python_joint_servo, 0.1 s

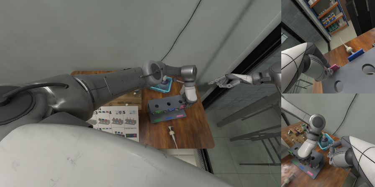R joints 35 44 -21 85 93 -84 -9, 618 -262 301, -47 33 -82, 68 73 -10, 0, tips 27 85 103, 30 114 134, 5 43 70, -11 40 63. L joints 70 -4 -122 18 -18 78 50, 543 -127 149, -8 -5 -100, 83 55 -9, 0, tips 18 -45 133, 18 -58 135, 7 -49 68, -11 -47 60. Torso joints 913. Base. Head 22 58. Camera 121 23 847, 49 20 -85, 37 -93 0
right.servo_j([0.617, 0.772, -0.366, 1.487, 1.619, -1.458, -0.149])
right.gripper.move(0.000)
right.move_thumb(0.027, 0.085, 0.103)
right.move_index(0.030, 0.114, 0.134)
right.move_middle(0.005, 0.043, 0.070)
right.move_ring(-0.011, 0.040, 0.063)
left.servo_j([1.226, -0.073, -2.121, 0.321, -0.312, 1.354, 0.875])
left.gripper.move(0.000)
left.move_thumb(0.018, -0.045, 0.133)
left.move_index(0.018, -0.058, 0.135)
left.move_middle(0.007, -0.049, 0.068)
left.move_ring(-0.011, -0.047, 0.060)
torso.move(0.913)
base.move(0.000, 0.000, 0.000)
head.move(0.382, 1.014)

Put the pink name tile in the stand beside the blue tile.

right.servo_j([0.617, 0.771, -0.366, 1.485, 1.619, -1.458, -0.151])
right.move_thumb(0.027, 0.086, 0.102)
right.move_index(0.031, 0.118, 0.132)
right.move_middle(0.006, 0.043, 0.070)
right.move_ring(-0.011, 0.040, 0.064)
left.servo_j([1.196, -0.125, -2.212, 0.205, -0.233, 1.403, 0.847])
left.move_thumb(0.023, -0.080, 0.114)
left.move_index(0.026, -0.024, 0.113)
left.move_middle(0.007, -0.049, 0.067)
